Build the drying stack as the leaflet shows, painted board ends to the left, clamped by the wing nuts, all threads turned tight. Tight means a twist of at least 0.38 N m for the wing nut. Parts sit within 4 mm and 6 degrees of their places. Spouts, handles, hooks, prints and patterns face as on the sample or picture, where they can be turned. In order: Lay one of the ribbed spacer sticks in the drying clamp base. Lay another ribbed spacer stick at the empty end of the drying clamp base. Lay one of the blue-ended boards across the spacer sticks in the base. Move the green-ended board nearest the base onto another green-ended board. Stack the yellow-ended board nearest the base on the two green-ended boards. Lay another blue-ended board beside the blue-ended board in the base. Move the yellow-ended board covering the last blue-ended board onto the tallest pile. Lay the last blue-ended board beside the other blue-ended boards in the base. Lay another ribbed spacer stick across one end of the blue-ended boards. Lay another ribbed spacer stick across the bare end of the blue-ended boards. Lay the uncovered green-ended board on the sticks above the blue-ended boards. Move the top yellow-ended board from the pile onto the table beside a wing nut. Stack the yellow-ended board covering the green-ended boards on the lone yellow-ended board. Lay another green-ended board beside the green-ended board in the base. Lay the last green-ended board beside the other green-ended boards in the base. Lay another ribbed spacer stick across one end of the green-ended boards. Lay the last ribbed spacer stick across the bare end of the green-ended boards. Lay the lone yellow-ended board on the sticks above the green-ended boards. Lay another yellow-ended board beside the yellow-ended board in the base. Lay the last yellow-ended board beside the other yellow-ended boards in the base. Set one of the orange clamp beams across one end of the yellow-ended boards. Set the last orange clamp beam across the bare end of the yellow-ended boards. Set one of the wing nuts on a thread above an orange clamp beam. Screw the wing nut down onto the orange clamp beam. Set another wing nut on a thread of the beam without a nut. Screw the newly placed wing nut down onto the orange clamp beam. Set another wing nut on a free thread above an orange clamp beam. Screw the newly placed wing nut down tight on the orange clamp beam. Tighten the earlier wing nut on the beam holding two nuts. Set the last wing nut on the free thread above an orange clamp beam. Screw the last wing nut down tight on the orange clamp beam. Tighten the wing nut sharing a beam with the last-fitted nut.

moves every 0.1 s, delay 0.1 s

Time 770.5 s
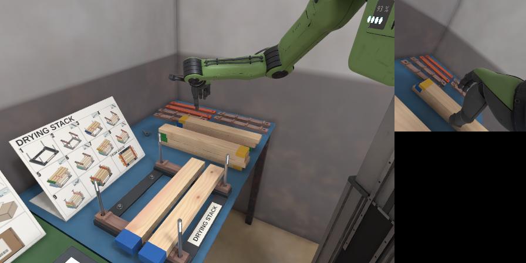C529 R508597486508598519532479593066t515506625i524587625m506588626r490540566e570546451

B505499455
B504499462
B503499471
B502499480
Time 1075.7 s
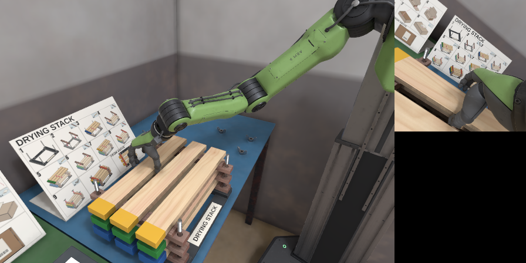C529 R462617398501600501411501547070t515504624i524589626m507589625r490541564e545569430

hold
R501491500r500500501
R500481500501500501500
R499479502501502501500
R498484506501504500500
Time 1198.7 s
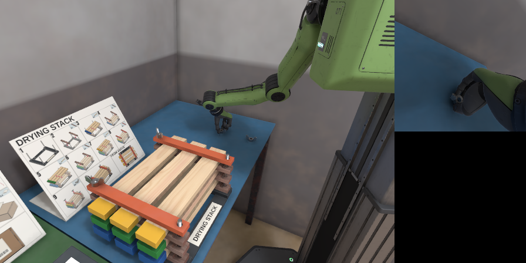C529 R534649515500600500576500565018t515530625i524562625m506564625r490540566e581577473

Rt500509498i500499499m500496499r500500497
R500500500t500507498m500497499
Rt500507498i499497499m500496499r500500497
Rr500500497
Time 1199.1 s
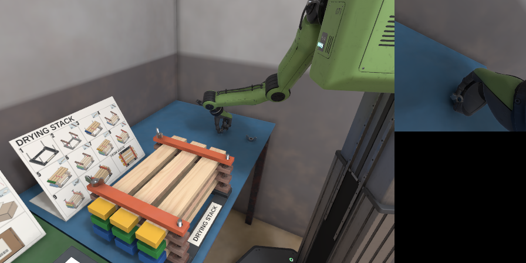C529 R534649515500600500576500565016t515532624i524562625m506563625r490540564e581577473

Rr500500497
Rm500496498r500500497
R500495500r500500497
R500485500501500499500
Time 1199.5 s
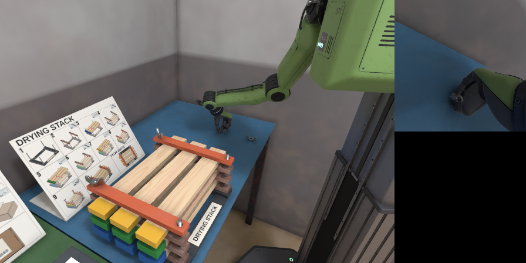C529 R534648515500600500576500565016t515532624i523562625m506563625r490540560e581577473

R498478499502499499500
R496478497501496500500r500501499
R494480493499492500500t500508498
R491482488497488500500t500509498i500496499m500495499r500501499
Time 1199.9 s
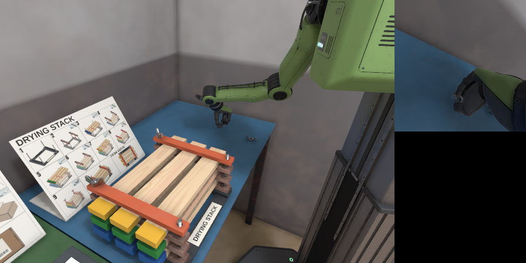C529 R533640514501600502574498568016t515532624i523562625m506563625r490541558e583576475

R488485484496484501500r500501499
R487488482495483501500m500494498
R487490481494482500500r500501499
R487492481494482500500
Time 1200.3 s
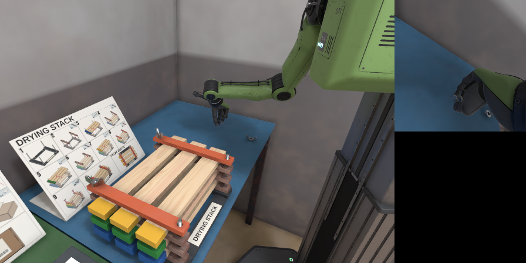C529 R528634507500600496556504583015t515532624i524562625m507563626r490542557e586576475

R487492481495482500500
R487492482495482500500
R487492482495482500500
R488491482496482501500
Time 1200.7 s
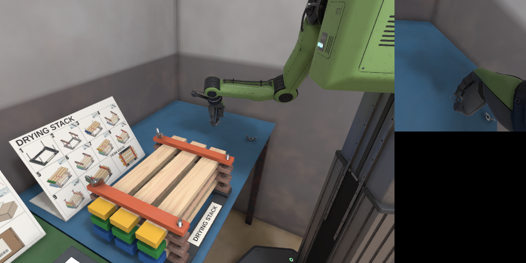C529 R523631500502599489535510593015t515532624i524562625m507563625r490542556e588577473

R488491482496482501500
R488491482497482500500t501510497r500501499
R488490482497482500500
R488489481497482501500
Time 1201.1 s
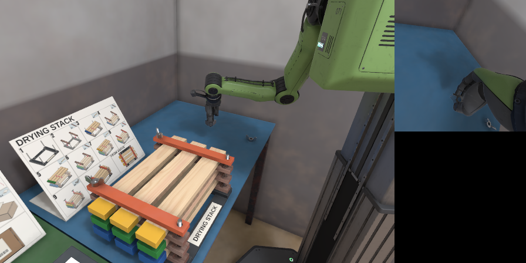C529 R518626492506599484505516599015t515532624i524562625m507563625r490543556e588578471

R489489481498481501500
R490489482498481501500
R490489482499482501500
R489488481499482501500
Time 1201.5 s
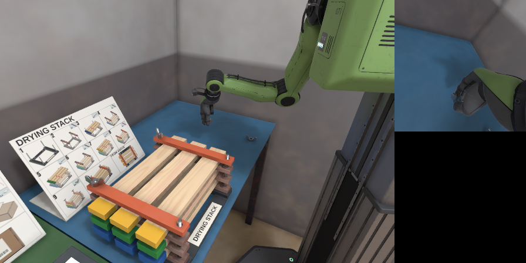C529 R514622485509598484480518596015t516532624i524562625m507563625r490543555e588580469

R489487481500481501500
R490487481500481501500
R491486480500482502500
R491486480501482502500
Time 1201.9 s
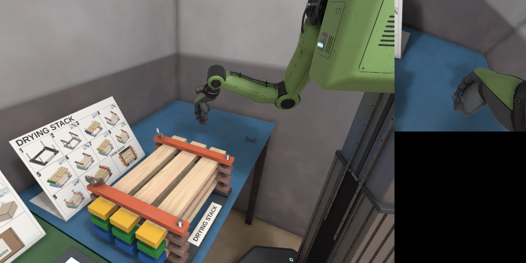C529 R509616477512598487451518585015t516532624i524562625m507563625r490543555e588581466

R491486479501482502500
R491485478501482503500
R491485478502482503500
R492485477502482504500
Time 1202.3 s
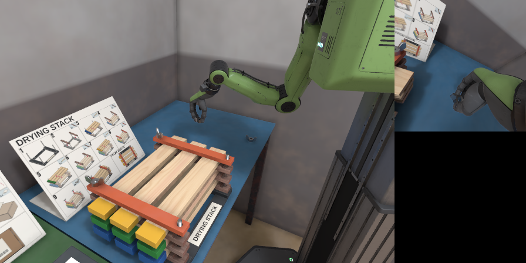C529 R505610468511599492429514569015t516532624i524562625m507563625r490543555e587583461

R493484476502482504500
R494484475502482504500
R493483474502482505500
R494483472502482506500
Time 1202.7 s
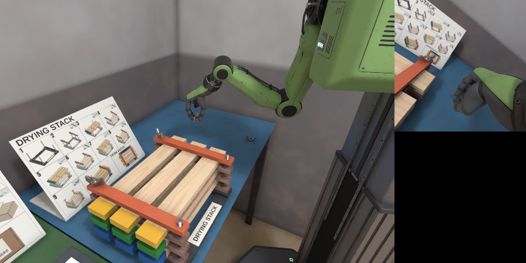C529 R501603458507600498412507548015t516532624i524562625m507563625r490543555e586585455

R495487475502485505500
R497493482501490504500
R499497490500495503500
R500499496500498501500
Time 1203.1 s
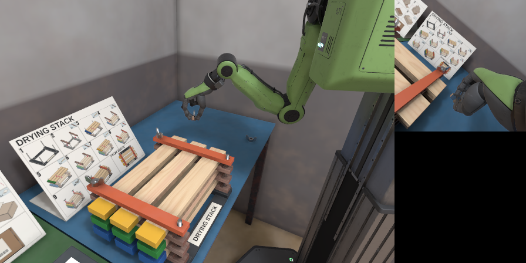C529 R499598450500600502405500531015t516532624i524562625m507563625r490543555e585587447

Rt501509498
hold
R500500499
R500500499
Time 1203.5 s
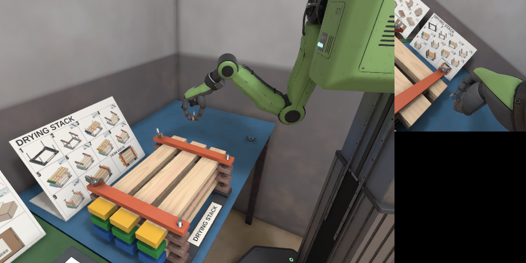C529 R499598449499600502404499529015t516532625i524562625m507563625r490543555e586587446

hold
R500501499
hold
R500500499500500500500
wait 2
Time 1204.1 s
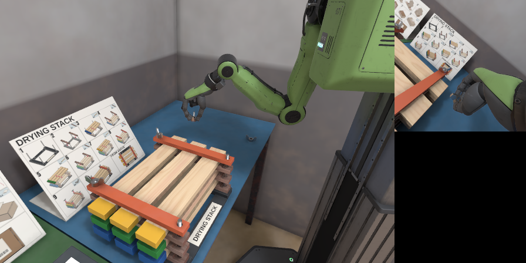C529 R499598449499600501404499529015t516532625i524562625m507563625r490543555e586587446

B499500501
B494500509
B483500524
B470499541
B460498554
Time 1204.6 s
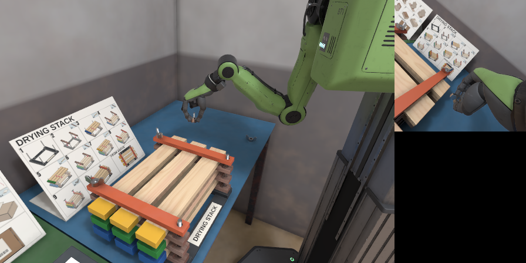C529 R499599447500600501404499527015t516532625i524562625m507563625r490543555e587587445

B453497563
R501499499 B449497568
B449497568
B453497564
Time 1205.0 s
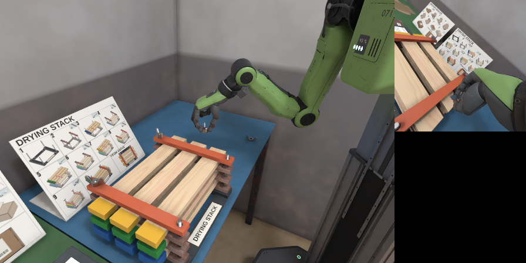C529 R511598425499600501400499508015t516532625i524562625m507563625r490543555e596587441

B459498556
R499500500 B468498542
B479499527
R498501500 B492499511
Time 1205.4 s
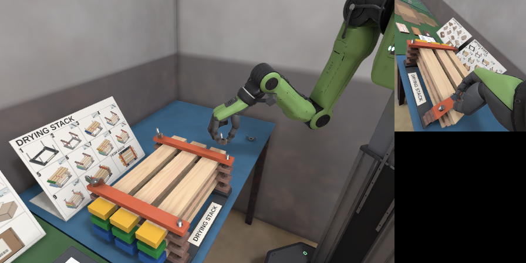C529 R523598410499600501400499493015t516532625i524562625m507563625r490543555e605587439

R498501500
hold
hold
hold
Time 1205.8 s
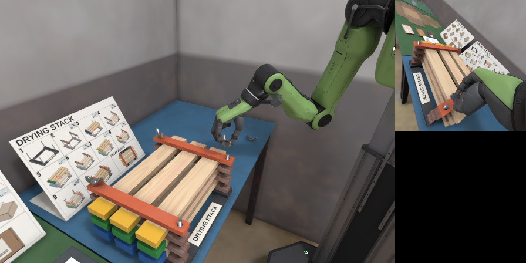C529 R525598407499600501401499489015t516532625i524562625m507563625r490543555e606587439

hold
hold
hold
R502505497500499499500
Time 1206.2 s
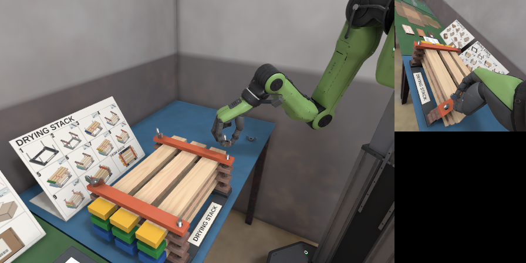C529 R525598407499600501401499489015t516532625i524562625m507563625r490543555e606587439

R505509495500498499500
R506512496500498499500
R504513497
R502511498499499500500
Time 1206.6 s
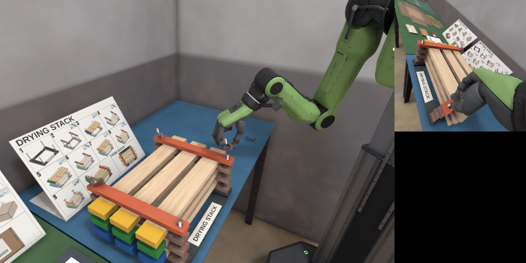C529 R526601406500600501401500487015t516532625i524562625m507563625r490543555e609588438

R500509499
hold
R500501500
hold
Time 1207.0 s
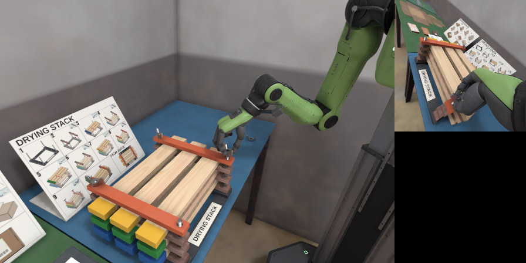C529 R527605405500600500401500486015t516532625i524562625m507563625r490543555e611588438

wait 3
Rt500509497m499494497
R500499500
hold
hold
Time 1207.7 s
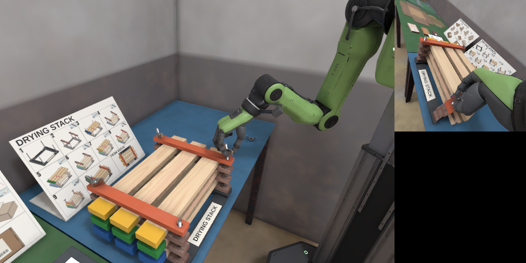C529 R527605405500600500401500486015t516532625i524562625m506563625r490543555e611588438

hold
R500500500500501499500
R500501500
R500502500
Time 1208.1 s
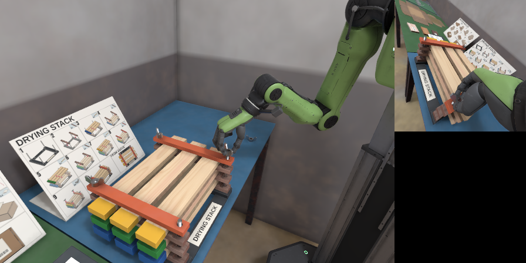C529 R527605406501600500401501487015t516532624i524562625m506562625r490543555e611588437

R500503500
R500503500
R501503500
R501503500
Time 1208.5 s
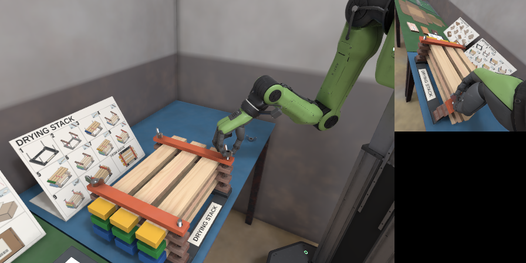C529 R527606406501600500401501487015t516532624i524562625m506562625r490543555e611588438

R500503500
R500503500
R500503500
R500503500
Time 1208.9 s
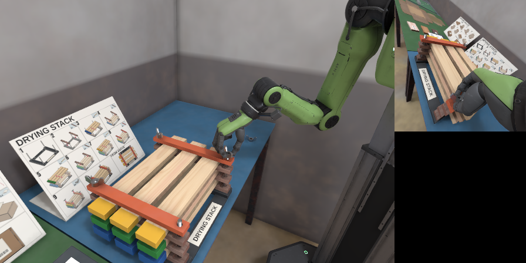C529 R527608406501600500401501487015t516532624i524562625m506562625r490543555e612588438

R500503500
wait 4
Rt499509498m500496499
hold
hold
Rt499504499i499498499m500498499
Rt500500499i500499500m500499500
Rt500498500i500501500m500501500
Rt500497500i500503500m500503500
Rt500496500i500504500m500504500
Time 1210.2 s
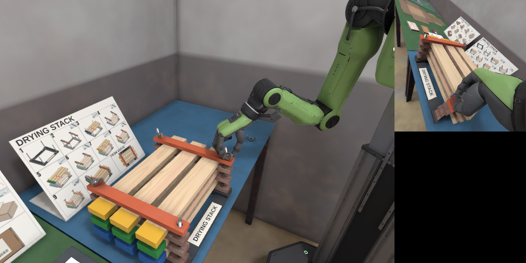C529 R527609406501600500401501487017t516531624i524563625m506563625r490543555e612588438

Rt500492500i500508500m500508500r500499503
R500500500500500500500t499485500i500515500m500516500r500499505
Rt499486500i500514500r500499505
Rr500499505
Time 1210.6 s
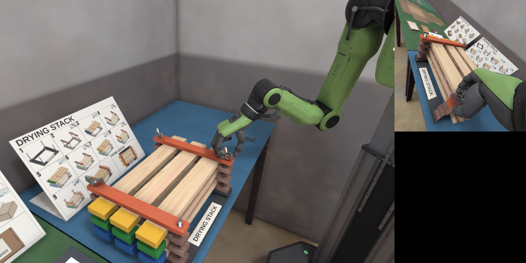C529 R527609406501600500401501487035t516522625i524572625m506572625r490542558e612588438

Rr500499505
Rr500499504
Rt500499500r500499503
hold
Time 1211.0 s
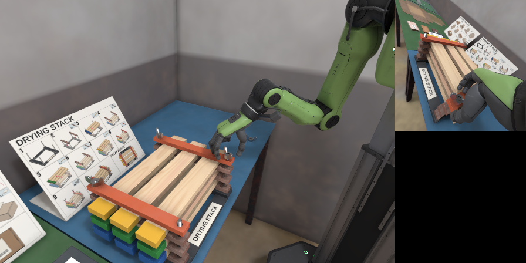C529 R527609406501600500401501487053t515513624i524581625m506581625r490541564e613588438

hold
R494498492500497501500
R487497484499495501500
R485498480499495501500
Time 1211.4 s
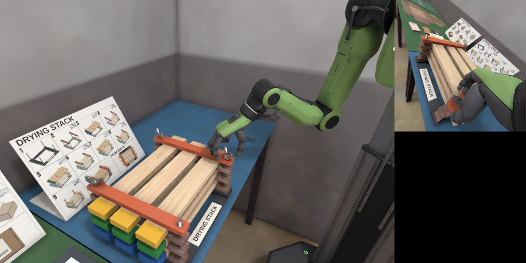C529 R525609404500600500401500484054t515512624i524581625m506581625r490540566e612588437

R485500481499496500500
R479500489
R473500499500502500500
R475500515501507501500t501504500
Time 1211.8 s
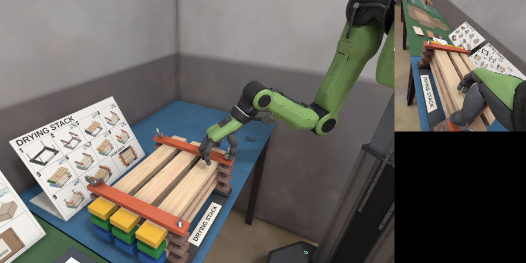C529 R517608398500600499402500481057t515509624i524581625m506581625r490540566e605588430

R483500527501510501500
R498500532501510501500t499505500
R513500530501508501500t497503500
R525501518501503500500
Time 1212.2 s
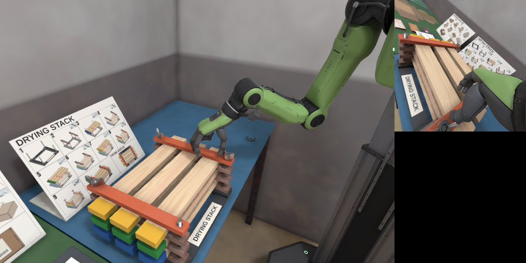C529 R513608408499600501400499494052t518514625i524581625m506581625r490540566e599586437

R531501504500498500500
R528501487499493500500t497498499
R520501474499490499500t499497499
R505501468499489499500t500496500
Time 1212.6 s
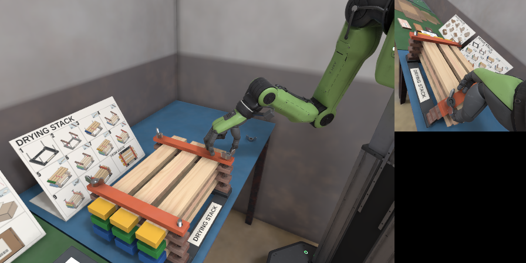C529 R524609408499600500401499489051t513515624i524581625m506581625r490540566e609587441

R491500468499491499500t502497500
R478500478t503498501
R471500492500501500500t504500500
R472500509500506501500
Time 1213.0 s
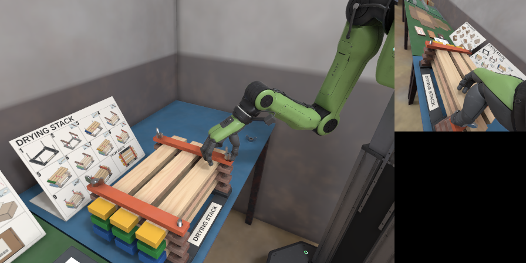C529 R519609397501600499402501479058t513508624i524581625m506581625r490540566e606588429

R478500523501509501500t502504500
R492500531502510501500t500505500
R505500532501509501500t499505500
R519501524501506501500t497504500
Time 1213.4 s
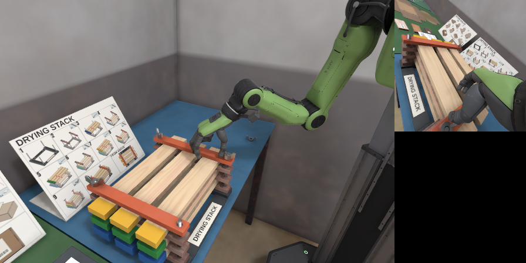C529 R512609405500600501400500490055t519511624i524581625m506581625r490540566e599587435

R529502512500501500500t496502500
R531502495500495499500t496499500
R526501480499491499500t497497500
R512501470498489499500
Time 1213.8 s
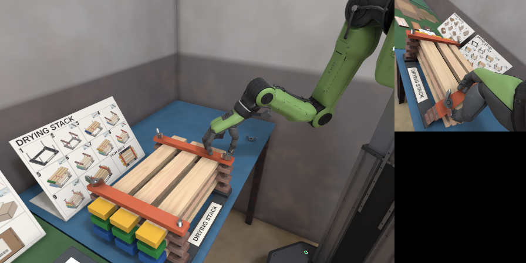C529 R523609409500600501400500491050t514516624i524581625m506581625r490540566e608587442

R498501467498490499500t500497501
R484500473499493500500t502497501
R474500485t503499501
R471500502500504500500t504501500
